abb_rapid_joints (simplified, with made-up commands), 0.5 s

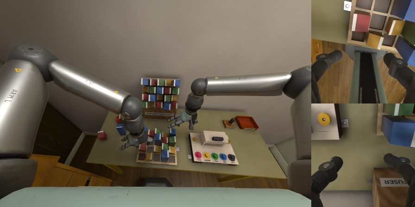R joints 98 37 -115 111 -69 -1 72, 472 -185 171, 0 -1 -100, 0 100 -1, 60, tips 0 -40 145, 23 102 129, 0 38 146, -23 102 129. L joints 103 20 -117 132 -65 -6 -69, 341 83 188, 1 -1 -100, 4 -100 1, 60, tips 0 40 145, 23 -100 132, 0 -38 147, -23 -101 130. Torso joints 846. Base. Camera 134 1 765, 66 0 -75, 1 -100 0
T_ROB_R: MoveAbsJ [98.4,37.5,-115.4,111.4,-68.9,-1.2,72.3], v10, fine, tool0;
T_ROB_R: g_MoveTo 59.8;
T_ROB_R: Set_thumb [0.0,-39.5,144.6];
T_ROB_R: Set_index [23.0,102.4,129.0];
T_ROB_R: Set_middle [0.0,38.0,146.5];
T_ROB_R: Set_ring [-23.0,102.1,129.4];
T_ROB_L: MoveAbsJ [103.3,20.3,-116.8,132.5,-65.2,-5.9,-69.4], v10, fine, tool0;
T_ROB_L: g_MoveTo 60.1;
T_ROB_L: Set_thumb [0.0,39.6,145.0];
T_ROB_L: Set_index [23.0,-99.8,131.7];
T_ROB_L: Set_middle [0.0,-38.2,146.6];
T_ROB_L: Set_ring [-23.0,-101.1,130.3];
Set_torso [845.5];
Set_base [0.0,0.0,0.0];

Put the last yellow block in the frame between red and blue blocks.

T_ROB_R: g_MoveTo 60.7;
T_ROB_R: Set_thumb [0.0,-39.6,144.7];
T_ROB_R: Set_index [23.0,101.9,129.4];
T_ROB_R: Set_middle [0.0,38.4,146.5];
T_ROB_R: Set_ring [-23.0,102.4,129.2];
T_ROB_L: MoveAbsJ [102.9,22.6,-116.9,132.8,-67.8,-8.0,-49.7], v50, fine, tool0;
T_ROB_L: g_MoveTo 60.9;
T_ROB_L: Set_thumb [0.0,40.0,145.0];
T_ROB_L: Set_index [23.0,-103.0,128.6];
T_ROB_L: Set_middle [0.0,-38.8,146.5];
T_ROB_L: Set_ring [-23.0,-102.6,128.8];
Set_base [-0.1,0.0,0.0];
